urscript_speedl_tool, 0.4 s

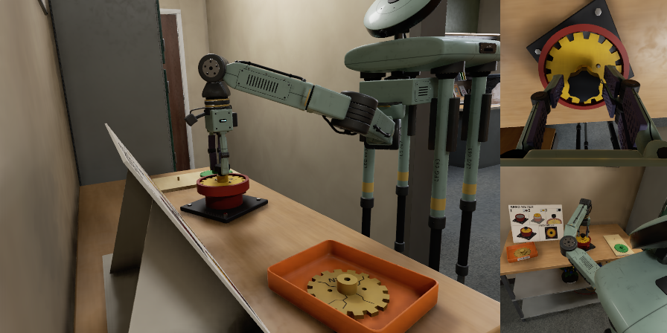R -86 197 884, 0 100 0, -35 -1 94, 53. Camera 317, -1 22 97, 100 5 0

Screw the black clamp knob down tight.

speedl(in_tool([0.000, 0.001, 0.000, 0.00, 0.00, -1.33]), a=5)
rq_move(142)
